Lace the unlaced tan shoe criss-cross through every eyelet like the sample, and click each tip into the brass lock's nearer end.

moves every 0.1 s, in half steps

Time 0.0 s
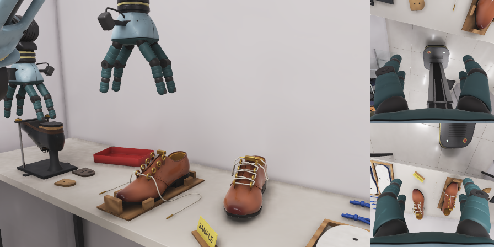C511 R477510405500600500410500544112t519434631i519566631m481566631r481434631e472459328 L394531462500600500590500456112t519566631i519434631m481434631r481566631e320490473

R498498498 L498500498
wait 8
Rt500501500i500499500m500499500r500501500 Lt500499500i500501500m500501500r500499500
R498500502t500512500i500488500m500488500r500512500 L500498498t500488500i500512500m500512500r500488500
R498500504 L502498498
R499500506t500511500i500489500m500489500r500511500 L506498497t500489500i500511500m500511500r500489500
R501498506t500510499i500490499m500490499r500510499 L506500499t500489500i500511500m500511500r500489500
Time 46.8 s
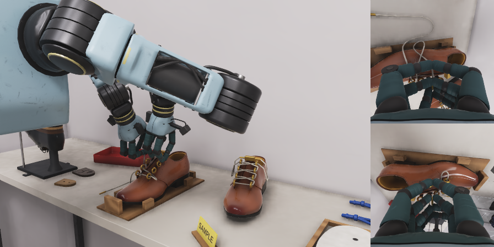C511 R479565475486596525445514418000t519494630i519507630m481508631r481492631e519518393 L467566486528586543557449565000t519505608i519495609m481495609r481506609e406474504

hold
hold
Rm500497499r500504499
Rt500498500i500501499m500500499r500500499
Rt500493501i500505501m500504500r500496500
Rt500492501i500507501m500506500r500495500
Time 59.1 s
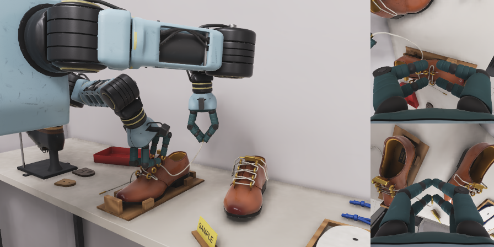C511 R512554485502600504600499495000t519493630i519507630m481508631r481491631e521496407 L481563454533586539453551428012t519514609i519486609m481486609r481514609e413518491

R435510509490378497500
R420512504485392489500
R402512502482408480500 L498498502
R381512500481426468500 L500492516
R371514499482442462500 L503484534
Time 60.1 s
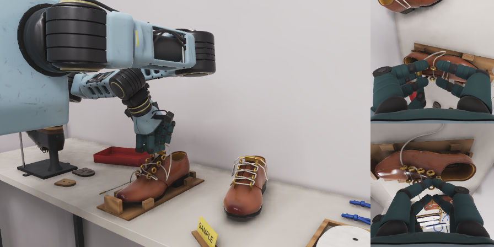C511 R475560488528596494562487578000t519493630i519507630m481508631r481491631e504495430 L483557469533586539453551428012t519514609i519486609m481486609r481514609e408514498

R451510513 L497502565
R469506507 L491516549
L489520533
L492516519
hold
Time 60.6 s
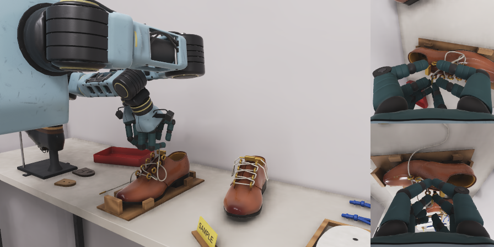C511 R469561490528596494562487578000t519493630i519507630m481508631r481491631e499496433 L482559479533586539453551428012t519514609i519486609m481486609r481514609e403514503

hold
hold
hold
L496508504
L497516510
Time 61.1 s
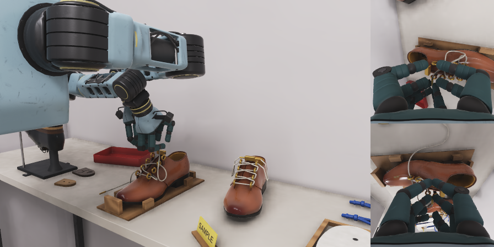C511 R469561490528596494562487578000t519493630i519507630m481508631r481491631e499496433 L482560480533586539453551428012t519514609i519486609m481486609r481514609e402514503

L497518510
L501516508
hold
hold
hold
hold
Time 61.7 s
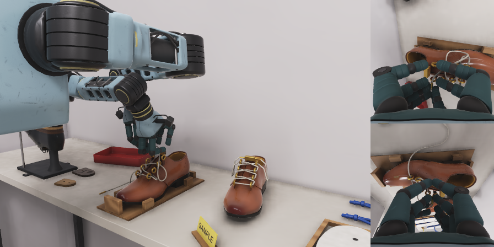C511 R469561490528596494562487578000t519493630i519507630m481508631r481491631e499496433 L482563481533586539453551428012t519514609i519486609m481486609r481514609e401515503

hold
Lt500495500i500505500m500505500r500495500
hold
Lt500495500i500505500m500505500
Lt500495500i500505500m500505500r500495500
Lt500495500i500505500m500505500r500495500
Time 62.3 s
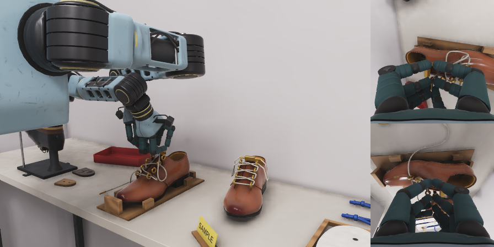C511 R469561490528596494562487578000t519493630i519507630m481508631r481491631e499496433 L482563481533586539453551428000t519507609i519492609m481492609r481509609e401515503

Lt500495500i500505500m500505500r500495500
Lt500495500i500505500m500505500r500495500
Lt500494499i500506499m500506499r500495499
Li500507499m500506499r500494499
Lt500497498i500505498m500505498r500495498
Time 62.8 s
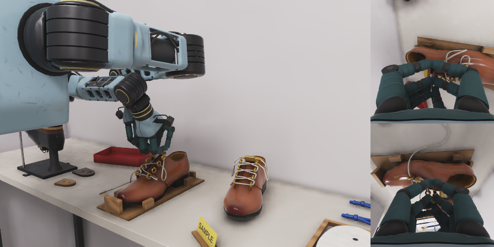C511 R469561490528596494562487578000t519493630i519507630m481508631r481491631e499496433 L482563481533586539453551428000t519504612i519493612m481494612r481507612e401515503

Lt500495496i500507494m500506495r500494495
Lt500492493i500511490m500510491r500490491
Lt500490491i500515487m500514487r500486488
Lt500490491i500515487m500514487r500486488
Lm500514488
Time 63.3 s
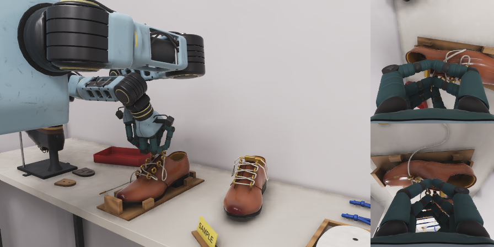C511 R469561490528596494562487578000t519493630i519507630m481508631r481491631e499496433 L482563481533586539453551428000t519504610i519494611m481495610r481506610e401515503

hold
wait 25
Rt500499500i500499499m500498499r500502499
Rt500496500i500503500m500502500r500498500
Rt500493501i500507501m500505501r500495501
Ri500507501m500506500r500495500
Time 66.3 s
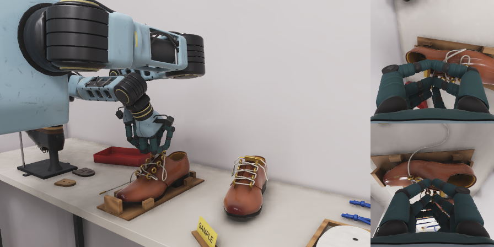C511 R469561490528596494562487578003t519490630i519509630m481510631r481490631e499496433 L482563481533586539453551428000t519504610i519494611m481495610r481506610e401515503

hold
Rr500498500
Rm500501500
hold
R494498503
R489498507
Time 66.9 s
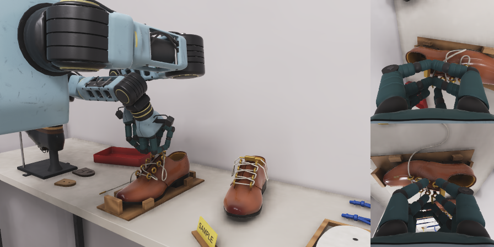C511 R469561490528596494562487578011t519486631i519514631m481514631r481486631e499496433 L482563481533586539453551428000t519504610i519494611m481495610r481506610e401515503

R482504520502504498500
R477512532502508496500
R476526545503512494500e441502536 L498502498500504496500
R479536552503516494500e429512537 L500508498501510492500
R484538544503514494500e439514528 L500516496503518486500
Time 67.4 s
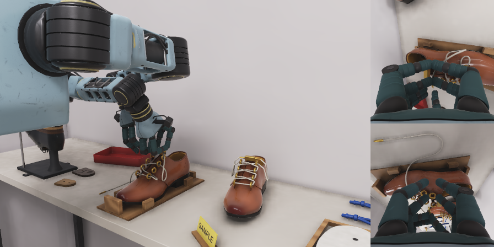C511 R465566498530595492567485573011t519486631i519514631m481514631r481486631e490497439 L483564481536585538452552429000t519504610i519494611m481495610r481506610e401515504

R491534529504510496500 L501524494506524479500
R495524515 L501524492506524479500
L501520492504520481500
L501512492503514488500
L500506496
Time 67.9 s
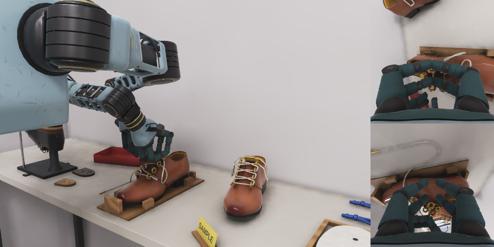C511 R464570501531595492569483571011t519486631i519514631m481514631r481486631e485499441 L483568480551579535450560438000t519504610i519494611m481495610r481506610e395517506

hold
hold
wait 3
R500498496 L500498496
L502498496
R502498496
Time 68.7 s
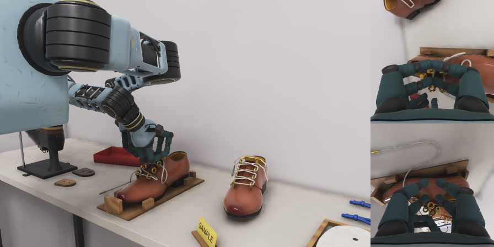C511 R464570501531595493569483571011t519486631i519514631m481514631r481486631e485499441 L483568480552578534450561438000t519504610i519494611m481495610r481506610e394518507

hold
hold
hold
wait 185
R500502496t500505500i500495500m500495500r500505500 L500500504501496494500
R501504494 L501500510503492488500
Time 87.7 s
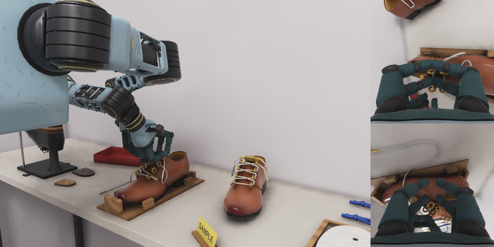C511 R464570501531595493569483571010t519487631i519513631m481514631r481486631e485499441 L484568480552578535451561438000t519504610i519494611m481495610r481506610e394518506

R501504492500502500500t500505500i500495500m500495500r500505500 L497502512503492488500
R503504492t500506500i500495500m500495500r500505500 L493502513
R503504490t500505500i500495500m500495500r500505500 L491504511e489496507
R503504492i500495500m500495500r500505500 L489506511
Rt500503499i500496499m500496499r500504499 L487508513
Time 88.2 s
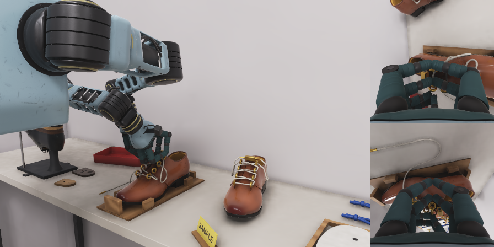C511 R465571499531595492569483570000t519494632i519508632m481507631r481493631e486500440 L483568483555574538456564437000t519504610i519494611m481495610r481506610e391518507

R502502496t500505498i500493497m500494498r500506498 L487508511
R500500496 L485508510
Rr500506497 L485506508
L488502503
hold
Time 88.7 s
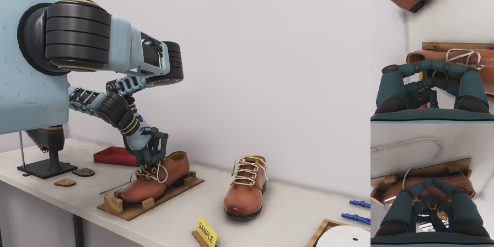C511 R465571499531595492569483570000t519495632i519507632m481507631r481494631e487500440 L480570485555574537456564437000t519504610i519494611m481495610r481506610e388518509

Rt500504498
hold
Ri500494497
hold
Rt500503498i500495497
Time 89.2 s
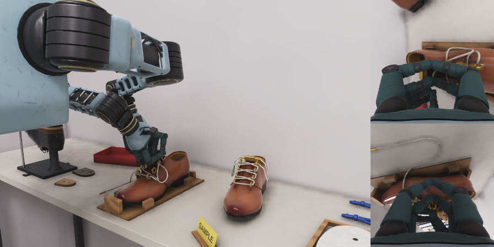C511 R465571499531595492569483570000t519495631i519507631m481506631r481494631e487500440 L480570485555574538456564437000t519504610i519494611m481495610r481506610e388518509

hold
Rr500505498
Ri500495498m500495498
Rr500504498
Rt500503499m500496498
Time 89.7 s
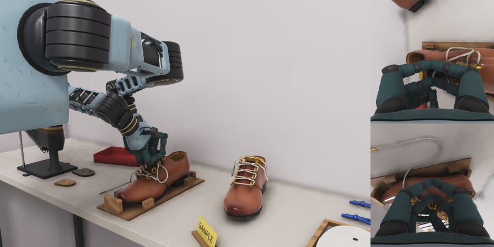C511 R465571499531595492569483570000t519495631i519507631m481506631r481494631e486500440 L480570485555574538456564437000t519504610i519494611m481495610r481506610e388518509

hold
Rt500502499i500496498
Rm500496498
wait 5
Rr500504498
hold
Rm500497498
hold
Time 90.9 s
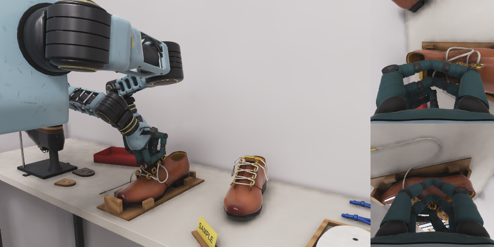C511 R465571499531595492569483570000t519494631i519507631m481507631r481494631e486500440 L480570485555574538456564437000t519504610i519494611m481495610r481506610e388518509

hold
hold
Rt500502499r500503498
hold
hold
Ri500497498
hold
Rt500502499
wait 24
Lt500492493i500513489m500512490r500488490
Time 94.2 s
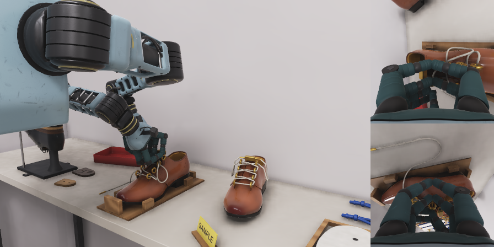C511 R465571499531595492569483570000t519494631i519507630m481507630r481494630e486500440 L480570485555574538456564437000t519504610i519494611m481495610r481506610e388518509

Lt500498496i500506493m500505494r500495494
Lt500507498i500496497m500495497r500504497
Lt500510499i500492498m500491499r500508499
Lm500491499r500509499
Lr500506501
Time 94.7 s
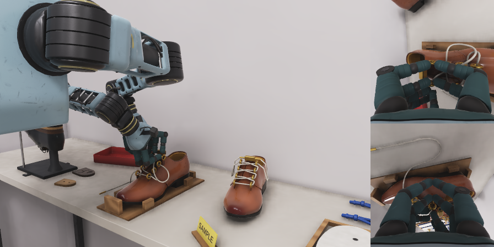C511 R465571499531595492569483570000t519494631i519507630m481507630r481494630e486500440 L480570485555574538456564437008t519512609i519488609m481488609r481512609e388518509

Lm500498500
hold
hold
hold
L500498496
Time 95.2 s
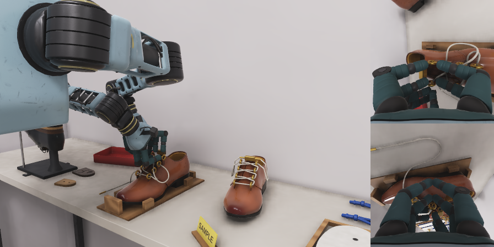C511 R465571499531595492569483570000t519494631i519507630m481507630r481494630e486500440 L480570485555574538456564437012t519514609i519486609m481486609r481514609e388518509

L495492492
L495486488502500500500
L492482483506502503500
L494480479511504505500
L494480477513506507500
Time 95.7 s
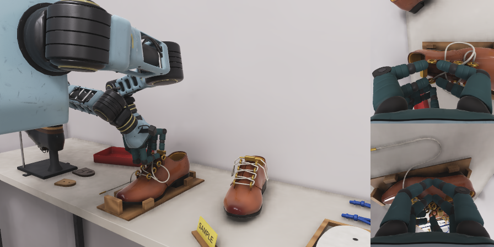C511 R465571499531595492569483570000t519494631i519507630m481507630r481494630e486500440 L479567484555574539455565439012t519514609i519486609m481486609r481514609e389518509

L496482478511506507500
hold
hold
L500496496
hold
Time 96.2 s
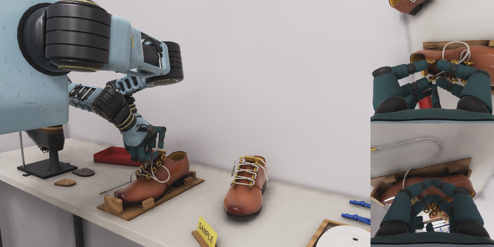C511 R465571499531595492569483570000t519494631i519507630m481507630r481494630e486500440 L478565481553574541451567443012t519514609i519486609m481486609r481514609e391517508

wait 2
Rt500501499i500497499m500498499r500503499
Rt500496500i500502500m500502500r500498500
R498500498t500491501i500508501m500507501r500492501
Rt500489501i500510501m500509501r500490501
Rt500493501i500508501r500492501
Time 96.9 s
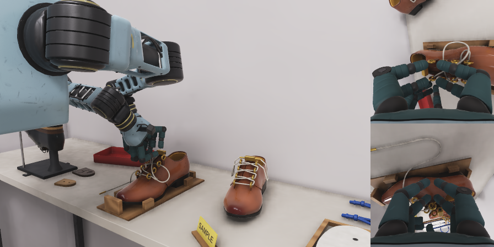C511 R465571499531595492569483570010t519487631i519513631m481512631r481488631e486500440 L478565481553574541451567443012t519514609i519486609m481486609r481514609e391517508

Rt500497500i500504500m500504500r500496500
R502498498502504500500i500501500r500499500
R506496497504510500500t500501500i500499500
R512496499506520499500m500499500r500501500
R518496498508530499500t500501500
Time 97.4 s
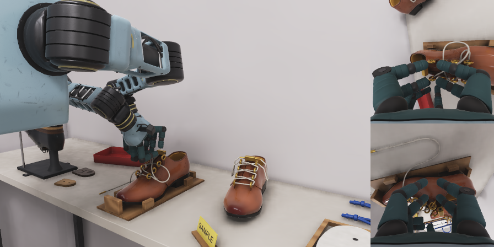C511 R466571499531595492572482567015t519484631i519516631m481515631r481485631e487500440 L478565481553574541451567443012t519514609i519486609m481486609r481514609e391517508

R520496498510536501500i500499500
R522494498510540501500
R520494496510536501500t500501500i500499500m500499500r500501500
R515496492506526499500i500499500
R509498491504514500500
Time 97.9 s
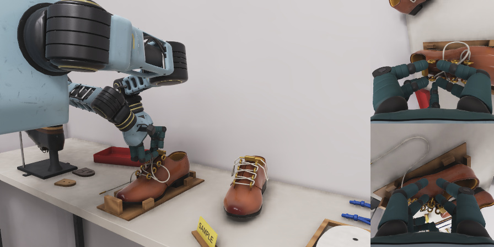C511 R469570499528595491586479546013t519485631i519515631m481514631r481486631e490500439 L478565481553574541451567443012t519514609i519486609m481486609r481514609e391517508

R505498491
hold
hold
hold
Rt500505500i500495500m500495500r500505500
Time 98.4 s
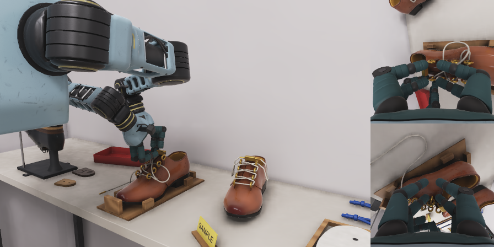C511 R470570498528595491587478544012t519486631i519514631m481514631r481486631e491500438 L478565481553574541451567443012t519514609i519486609m481486609r481514609e391517508

hold
Rt500506500i500495500m500495500r500505500
Rt500506500i500495500m500495500r500505500
Rt500506500i500495500m500495500r500505500
Rt500502500i500497500m500499500r500501500
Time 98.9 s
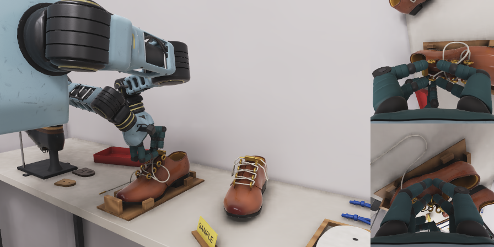C511 R470570498528595491587478544000t519494632i519508632m481509632r481491632e491500438 L478565481553574541451567443012t519514609i519486609m481486609r481514609e391517508

Rt500502498i500496498m500494497r500506497
Rt500502498
hold
Rm500495498
hold
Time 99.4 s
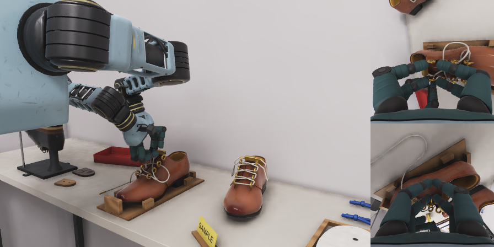C511 R470570498528595491587478544000t519494631i519507631m481508631r481491631e491500438 L478565481553574541451567443012t519514609i519486609m481486609r481514609e391517508

hold
L499504494496508500500
L499508492488518501500
L497516488478534504500e460486522
L494522484473546507500e450480527
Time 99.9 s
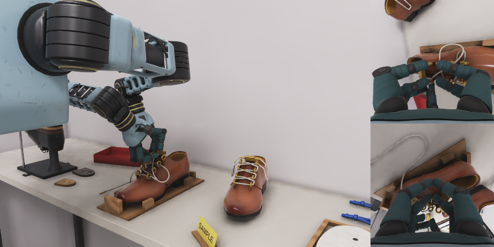C511 R470570498528595491587478544000t519494631i519507631m481508631r481491631e491500438 L478567480556577529444562445012t519514609i519486609m481486609r481514609e389516510

L494524484469550507500e450476527
L496524484470548505500
L503522488476536502500
L507520491484524502500
L509518493
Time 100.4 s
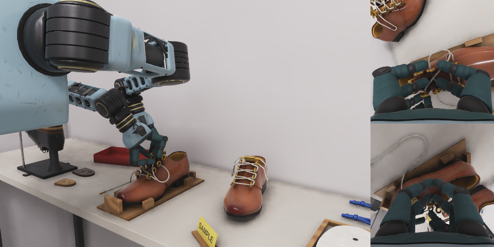C511 R470570498528595491587478544000t519494631i519507631m481508631r481491631e491500438 L478572477558582501428551453012t519514609i519486609m481486609r481514609e382513513

L510514497
L506510497
hold
hold
hold
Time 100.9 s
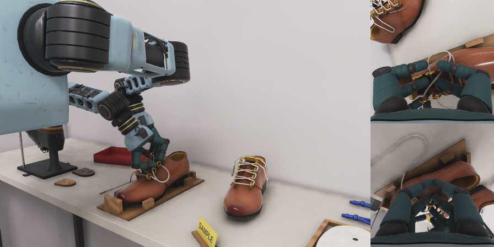C511 R470570498528595491587478544000t519494631i519507631m481508631r481491631e491500438 L479574477558582500428551453012t519514609i519486609m481486609r481514609e382514513

L502496500502494496500
L504494504501488492500
L509490507503478486500
L511488511502470482500
L513486511504462478500
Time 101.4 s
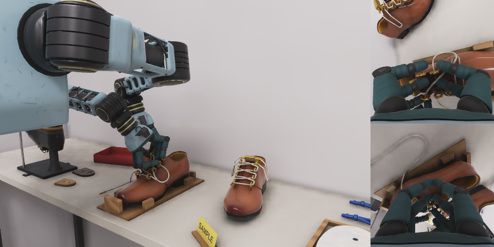C511 R470570498528595491587478544000t519494631i519507631m481508631r481491631e491500438 L481572479563577508438556445012t519514609i519486609m481486609r481514609e381517512

L515484511506458477500
L513486509506460479500
L511488507504468483500e512524483
L506492503503478490500
hold
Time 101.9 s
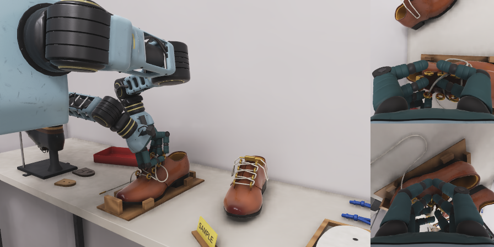C511 R470570498528595491587478544000t519494631i519507631m481508631r481491631e491500438 L483570481568569525458564435012t519514609i519486609m481486609r481514609e382523508

L500498500
hold
hold
R496500502
R491498509
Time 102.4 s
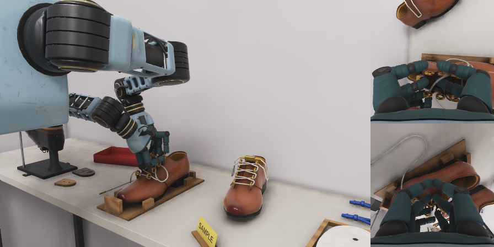C511 R470570499528595491587478544000t519494631i519507631m481508631r481491631e490500438 L483570481568569526459564435012t519514609i519486609m481486609r481514609e383523508

R484498516502496502500
R476494523505490506500
R462484524512472517500
R452474523519456526500
R448464521524452534500
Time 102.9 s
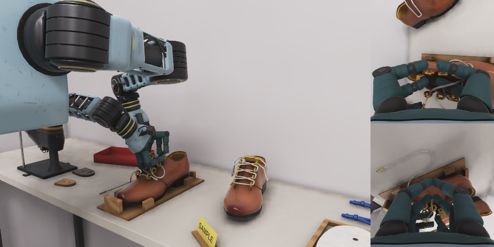C511 R463568504520598501581483556000t519494631i519507631m481508631r481491631e490499439 L483570481568569526459564435012t519514609i519486609m481486609r481514609e383523508

R450458523526458534500
R456452525523472532500
R462448526521484530500
R465446528519494528500
R465446528519498526500
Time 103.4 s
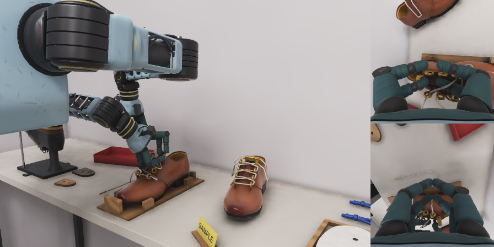C511 R454558510498598518574490566000t519494631i519507631m481508631r481491631e496498435 L483570481568569526459564435012t519514609i519486609m481486609r481514609e383523508

R467446528519498526500
R468448525517498524500
R472456521514498523500
R480466516512500517500
R487478509507500511500
